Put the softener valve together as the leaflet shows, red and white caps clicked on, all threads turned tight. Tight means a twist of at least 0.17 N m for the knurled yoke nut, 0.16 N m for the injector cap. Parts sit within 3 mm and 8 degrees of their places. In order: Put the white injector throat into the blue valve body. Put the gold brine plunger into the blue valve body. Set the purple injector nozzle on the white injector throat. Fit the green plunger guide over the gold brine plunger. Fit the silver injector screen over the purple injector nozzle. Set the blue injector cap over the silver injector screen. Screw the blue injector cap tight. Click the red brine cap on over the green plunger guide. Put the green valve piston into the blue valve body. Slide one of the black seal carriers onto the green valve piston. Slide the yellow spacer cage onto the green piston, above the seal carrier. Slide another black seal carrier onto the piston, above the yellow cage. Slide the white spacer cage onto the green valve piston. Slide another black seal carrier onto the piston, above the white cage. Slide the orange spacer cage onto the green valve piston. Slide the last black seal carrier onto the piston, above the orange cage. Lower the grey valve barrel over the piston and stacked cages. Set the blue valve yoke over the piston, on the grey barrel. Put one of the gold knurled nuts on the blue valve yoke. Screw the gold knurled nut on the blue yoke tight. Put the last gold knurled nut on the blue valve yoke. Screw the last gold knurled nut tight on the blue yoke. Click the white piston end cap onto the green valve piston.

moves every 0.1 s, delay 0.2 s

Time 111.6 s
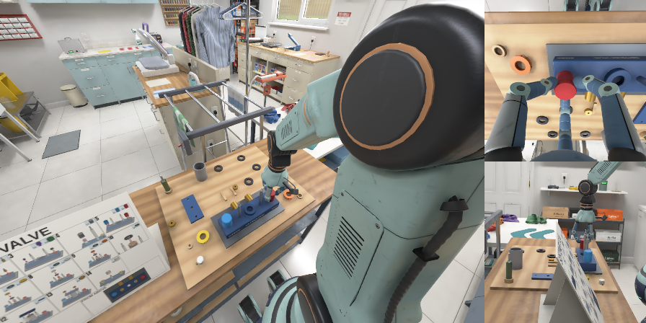C544 R530636343500600501400500497029t500478646i519511646m480511646e536514279

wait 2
Rt500521489i474485484m527486484
Rt500530482i465480473m536481473
R500501500i464479472m536480472
R500503500m536479472
R500505500
R500507500
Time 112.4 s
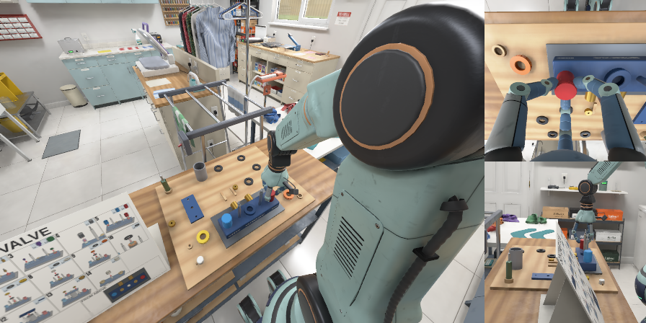C544 R530636343500600501400500497028t500479646i519512646m481512646e536514279

R500509500
R500511500
R499512500
R499500500
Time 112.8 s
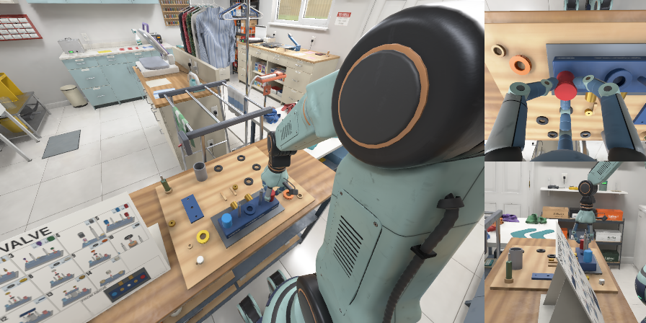C544 R530637344499600502400500497028t500479645i519511646m481512646e536514280

hold
hold
R500501500
hold
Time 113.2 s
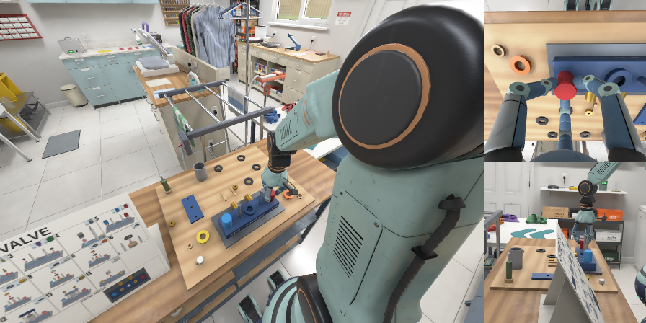C544 R530637343500600501400500497028t500479645i519511646m481511646e536514280

hold
R500500500
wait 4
R500500500
hold
hold
Rt500521489i473484483m527484483
Rt500507498i491495497m509495497
Rt500499500i501500500m499500500
Rt500497500i502501500m498502500
Rt500495499i504503499m496503499
Rt500494500i505503500m495503500
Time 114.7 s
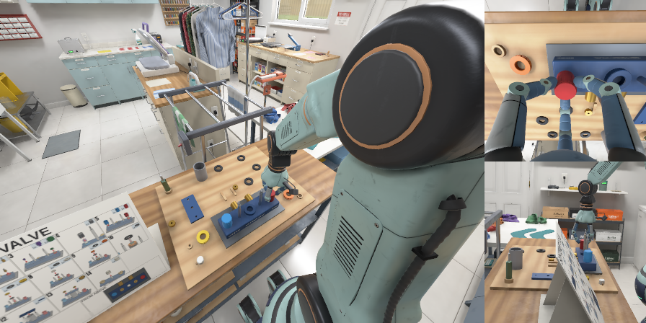C544 R530636343500600501400500497032t500477646i521512647m479512647e536514279

hold
hold
Rm499500500
hold
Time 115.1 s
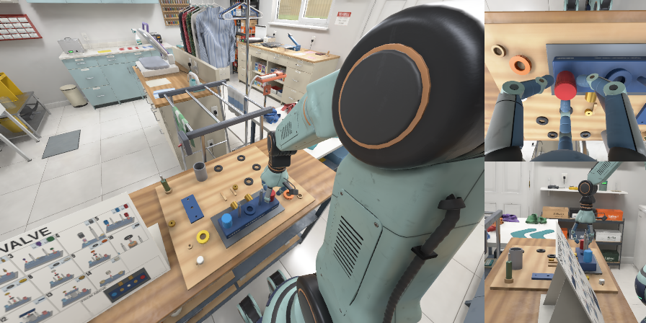C544 R530637343500600501400500497042t500471646i525515646m475515646e536514280

hold
R500489500
R500476500
R500464499
R498456500t500504500i496498500m504498500
R487456502
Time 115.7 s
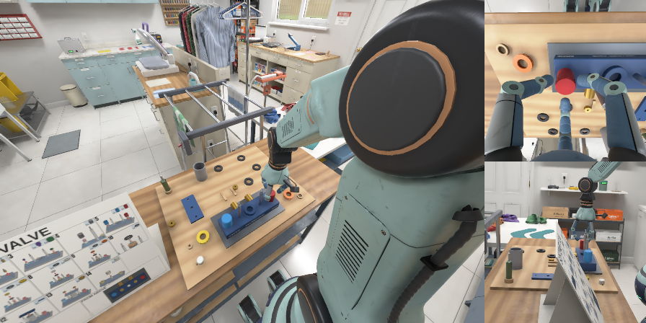C544 R530632343500600502400500496044t500470646i526515646m474515646e537513276

R473463504i496498500m504498500
R459480507i497498499m503498499
R450496509t500511496i485491493m515491493
R446505509t500504499i494496498m506496498
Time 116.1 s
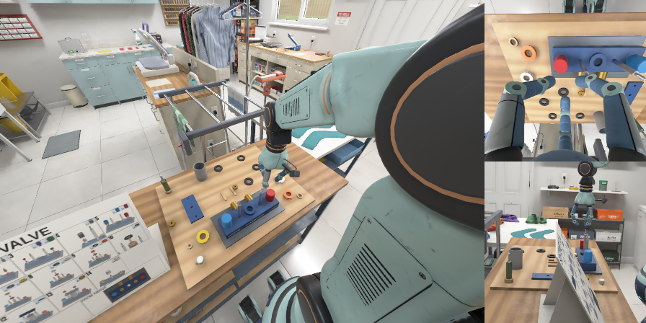C544 R524614344500600502400500497036t500474646i522513646m477513646e538511267

R446507509t500513495i484491492m516491492
R446507509t500495503i507504504m493504504
R446507509t500494503
R446508509i511506505
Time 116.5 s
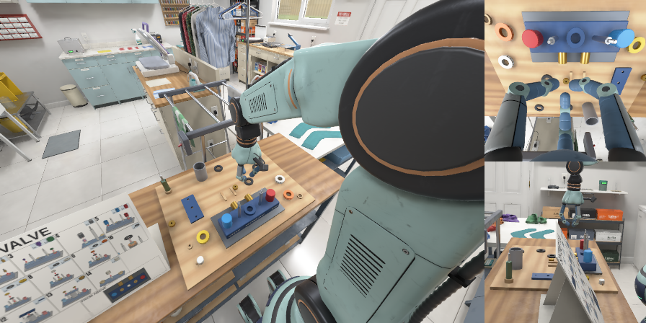C544 R501614348500600501400500496014t500482643i512507642m488507642e534513276

R446508509
R446507509
R447507509
R447507509
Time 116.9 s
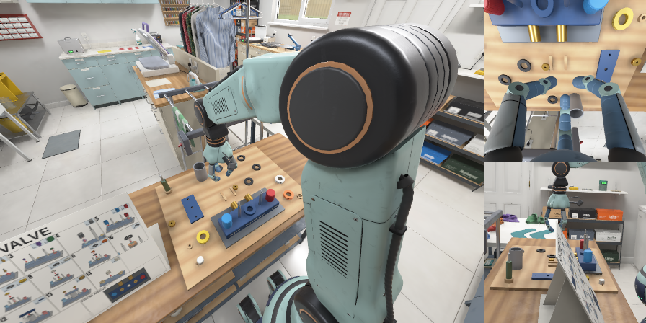C544 R478616351500600501400500496030t500476646i520511646m480511646e525518287

R446507509
R446508509
R447508509500500501500
R447507509
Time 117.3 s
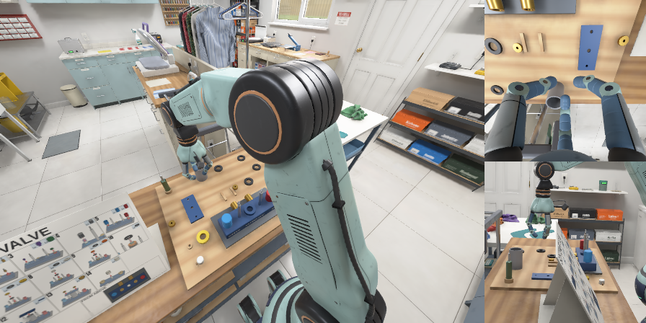C544 R455619355500600501400500496031t500476646i520512646m480512647e511527296

R448506509
R451506508500500500500
R457506507
R469507505500500501500
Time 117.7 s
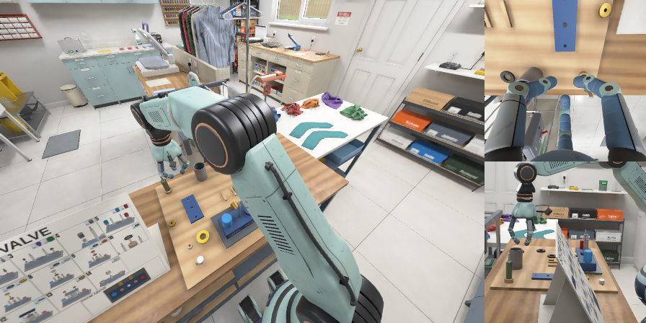C544 R432622359500600500400500497031t500476646i520512646m480512647e496540304

R481507503
R491504502
hold
R500500500
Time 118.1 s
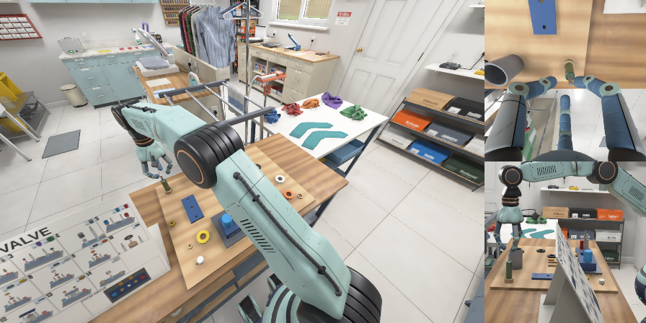C544 R418625361500600500400500496031t500476646i520512646m480512647e485554308

hold
R500501500
R498510499
R496521498
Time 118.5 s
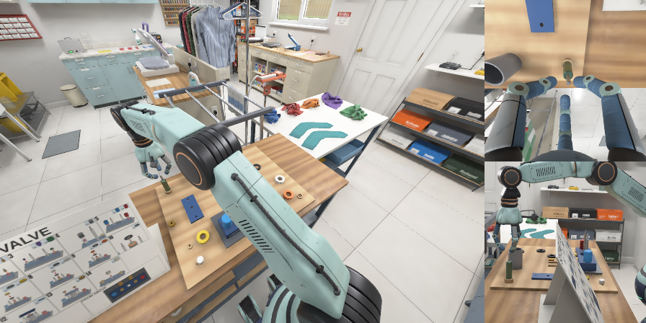C544 R417625361500600500400500496031t500476646i520512646m480512647e485555308

R497531498
R499535499
R500529500
R500521500
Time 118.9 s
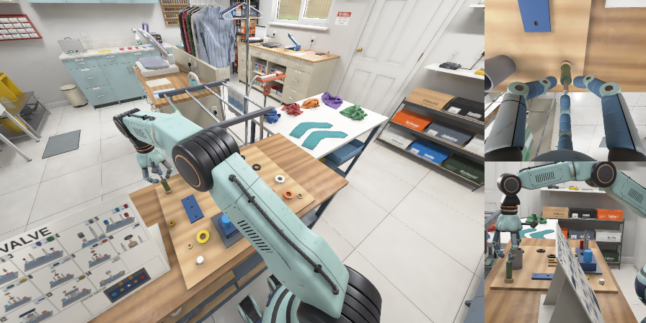C544 R416633361500600500400500496031t500476646i520512646m480512647e484557308

R500511500
hold
hold
Rt500505500i496498500m504498500
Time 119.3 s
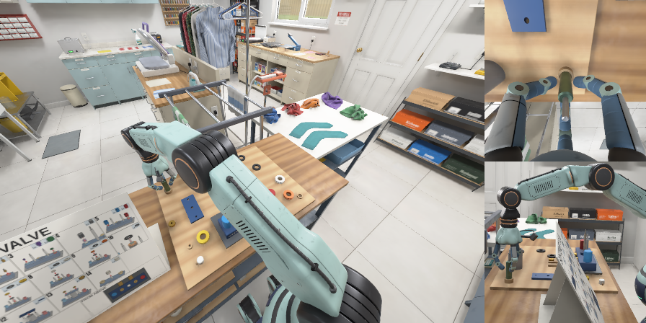C544 R416643361500600500400500496031t500476646i520512646m480512647e483559309

hold
Rt500505500i496498500m504497500
Rt500505500i496498500m504497500
Rt500505500i496498500m504497500
Rt500501500i498499500m505498500
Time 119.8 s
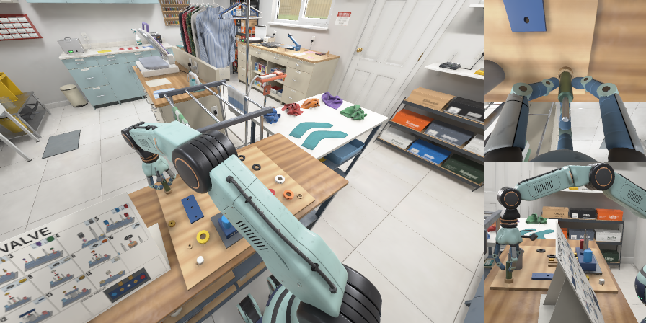C544 R416643361500600500400500496023t500481646i517510646m483510647e483559309

Rt500505497i493496496m508496496
R500501500t500511494i486491491m515492491
Rt500516491i480488487m520489486
Rm519489487
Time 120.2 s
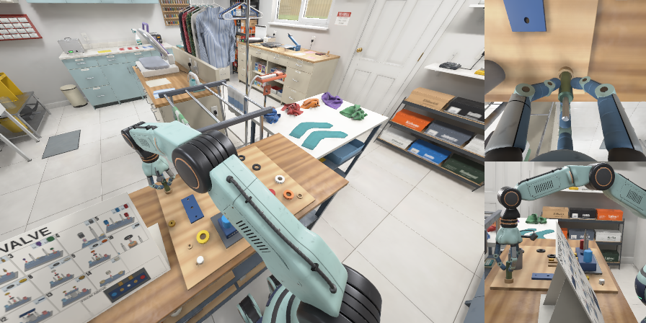C544 R416643361500600500400500496018t500483647i516509647m486508647e483559309

Ri480490488m518489488
hold
Rt500514493
R501498500
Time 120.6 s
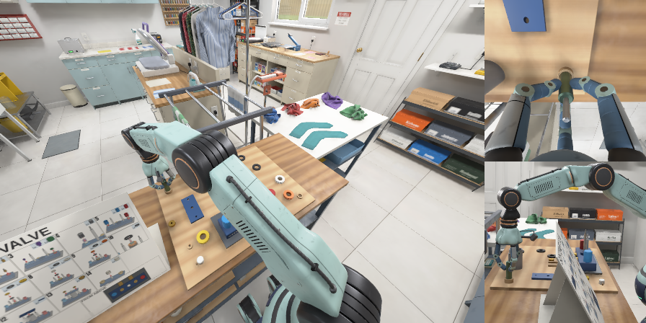C544 R416643361500600500400500496016t500485646i515508646m487508646e483559309

R502488499
R507479498
R523479492
R540482487
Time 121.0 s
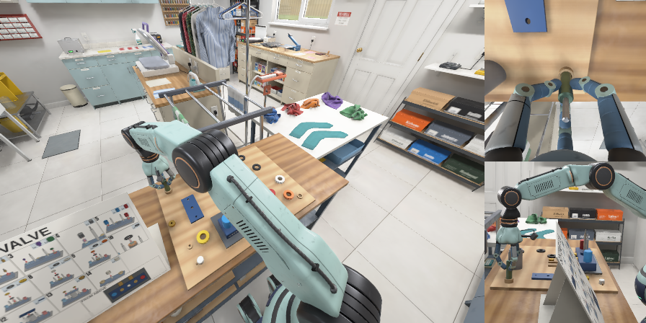C544 R416641361500600500400500496016t500485646i515508646m487507646e483558309

R549483484
R551484482
R552485482
R552484482499500499500
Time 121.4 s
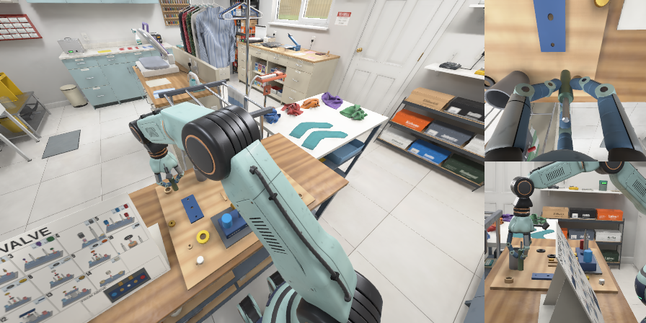C544 R431633356499600500400499497016t500484646i515508646m487507646e494541303

R551484483
R551484483
R552485483
R551485483
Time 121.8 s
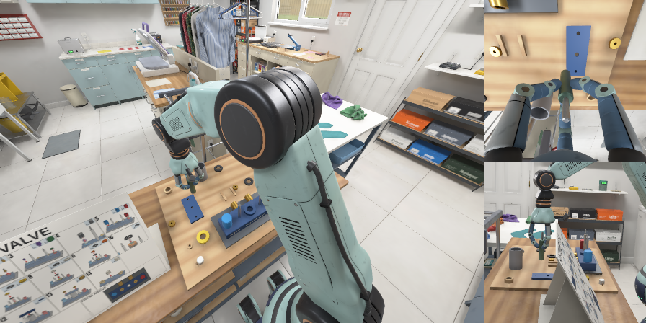C544 R453626348499600500400499497016t500484646i515508646m487507646e511526294

R550484483
R550484483
R552484483
R552485483499500499500
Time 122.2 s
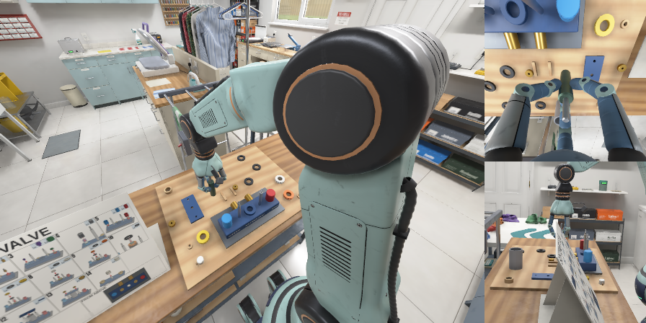C544 R475620340499600500400499496016t500484646i515508646m487507646e526516282

R552489483
R548496484
R534514489
R519531495
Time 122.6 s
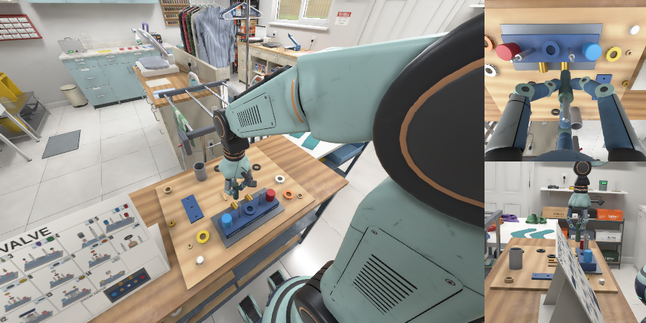C544 R498614332499600500400499497016t500484646i515508646m487507646e539511267

R508533499
R502523501
R501512500
hold
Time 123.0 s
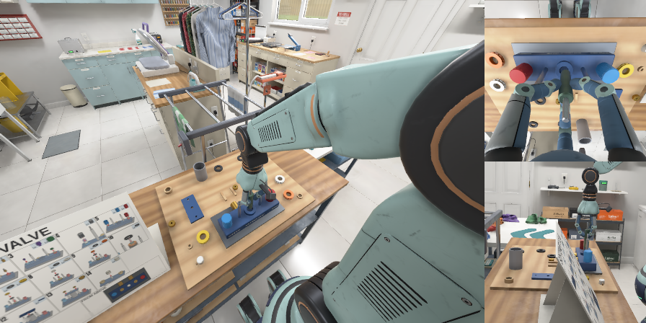C544 R508624329500600499400500497016t500484646i515508646m487507646e539511265

hold
hold
hold
R500501501
R500503501
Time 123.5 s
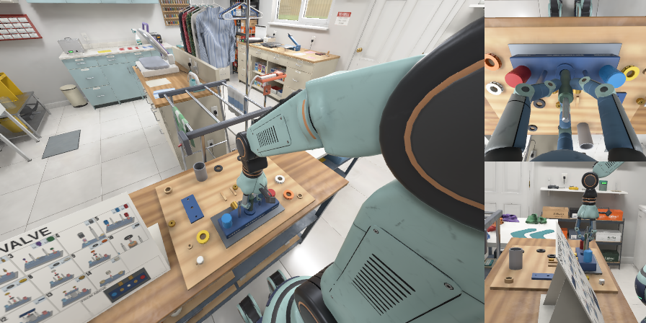C544 R508627329500600500400500497016t500484646i515508646m487507646e538511267

R500505501
R500506500
R500506500
R500505500
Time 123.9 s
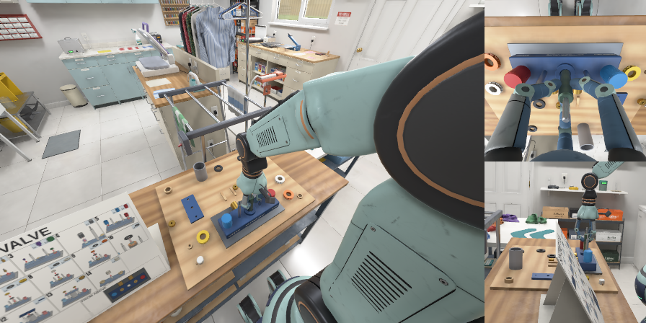C544 R508628330500600500400500497016t500484646i515508646m487507646e538512268

R500505500
R500505500
R500504500
R500500500
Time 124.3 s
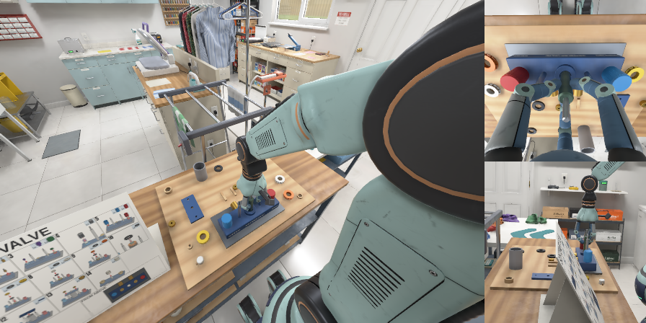C544 R508630330500600500400500497016t500484646i515508646m486507646e537512270

hold
hold
hold
hold
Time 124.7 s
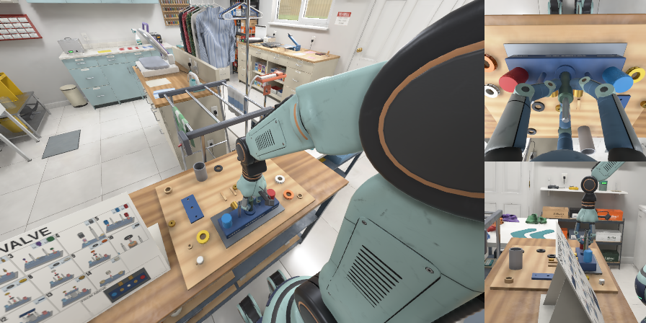C544 R508631330500600500400500497016t500484646i514508646m486507646e537512270

hold
Rt500513494i483490490m517491490
Rt500506497i492495496m508496496
R500500499t500499500i501500500m499500500
Rt500497500i502501500m498501500
Rt500496500i504502500m497502500
Rt500496500i503502500m497502500
Ri502501500
Rm498501500
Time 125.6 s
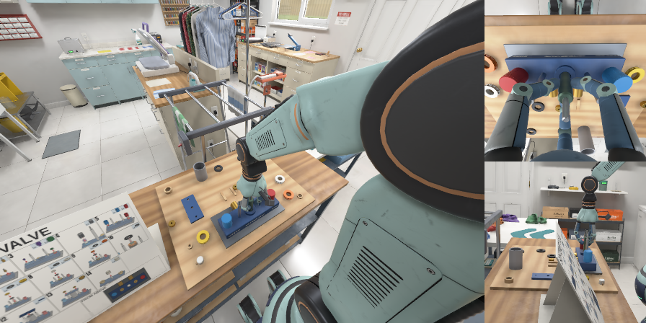C544 R508631329500600500400500497022t500481646i517510646m484509646e537512270

Rt500499500i501501500m498501500
Rt500499500m498501500
Rt500498500m499501500
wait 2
R500488500
R500476500
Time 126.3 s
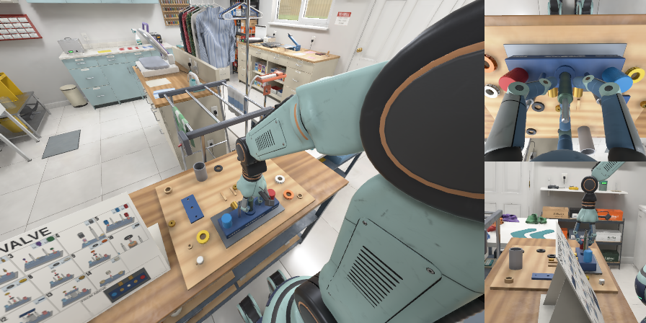C544 R508631329500600500400500497030t500477646i520511646m480511646e537512270

R500467500
R500464500
R500470500
R500478500
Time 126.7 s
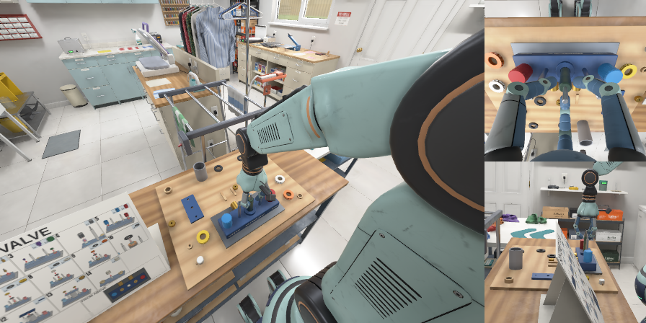C544 R508622330500600500400500497030t500476646i520511646m480511646e540511265

R500488500
hold
hold
hold
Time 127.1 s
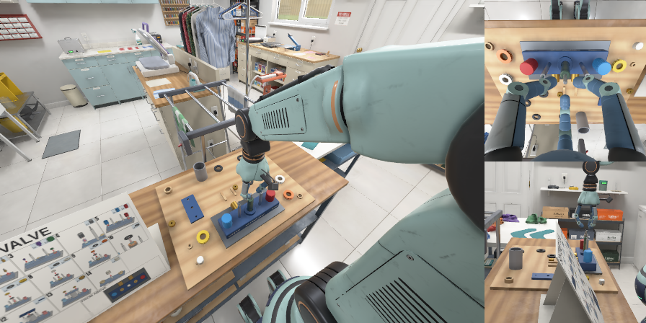C544 R508612330500600500400500497030t500476646i520511646m480511646e542510260

Rt500497502i503502502m497502502
Rt500483505i515509505m485509505
Rt500464505i533519505m467519505
Rt500454500i543525499m457525499
Rt500461495i536521495m464521495
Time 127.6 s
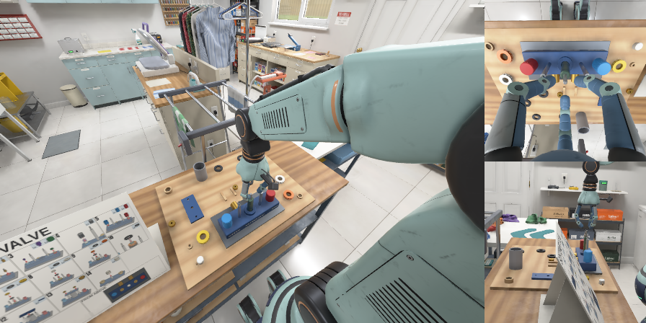C544 R508612329500600500400500497041t500471649i524514648m476514649e542510260

Rt500477495
Rt500489497
Rt500496499
hold
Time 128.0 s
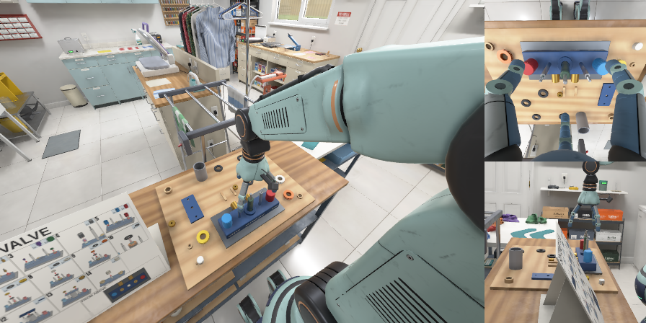C544 R508612329500600500400500497141t500421648i568539648m432539648e542510260

hold
R500494501t500513500i490494500m510494500
R500489502
R501486507t500511500i490494500m509495500
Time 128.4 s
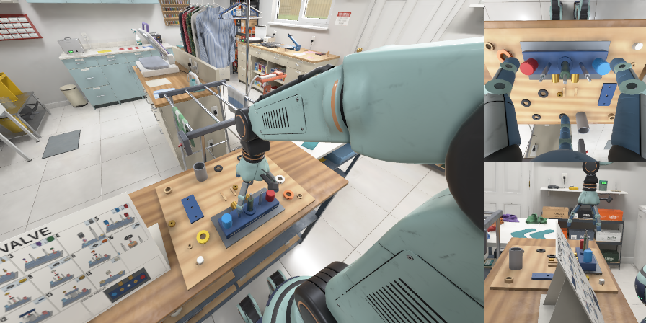C544 R508612329500600500400500497142t500417646i570541647m429541647e542510260

R503488512t500507499i491494499m509495499
R503498519t500506500i490494500m509495500
R504509524t500505500i490494500m509495500
R504515527t500506500i489494500m510494500
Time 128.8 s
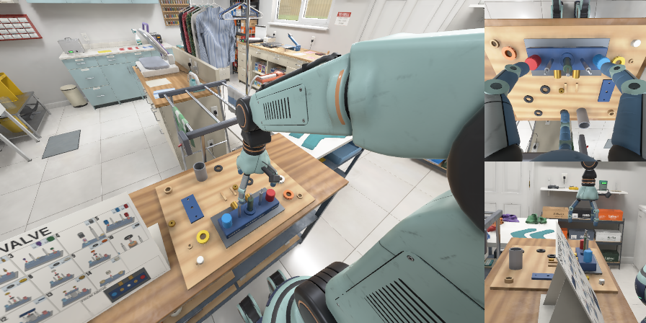C544 R509607333500600500400500497118t500433647i557533647m442533647e542510260

R505517527t500507500i490494500m510495500
R505518526t500508500i490494499m510495500
R505518526t500508500i489494495m510494497
R504518526t500509500i489494491m510494493
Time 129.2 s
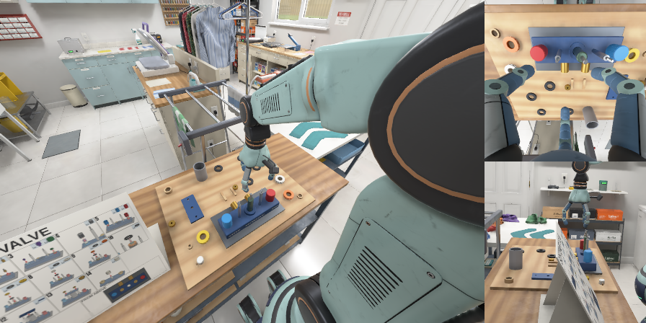C544 R511613343500600499400500497093t500440647i545526647m454526647e537512270

R504518526t500509500i494497494m510494489
R505518526t500511496i496498494m504497494
R505518526t500512491i497498495m504498494
R504518527t500511490m502499497
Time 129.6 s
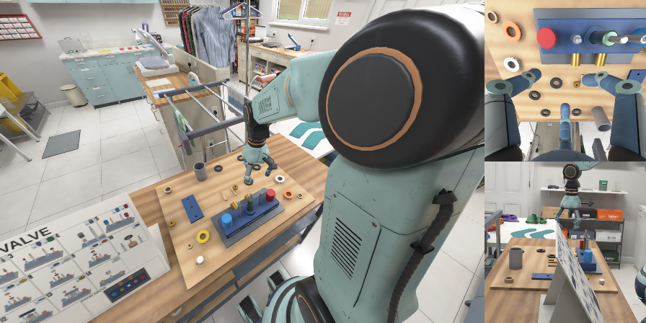C544 R513620353500600499400500496069t500450647i532519640m466520642e533515283

R504518526t500505494
R505518526t500503496
R505518526t500502499m501499500
R505518526t500501502i496498498m505497498
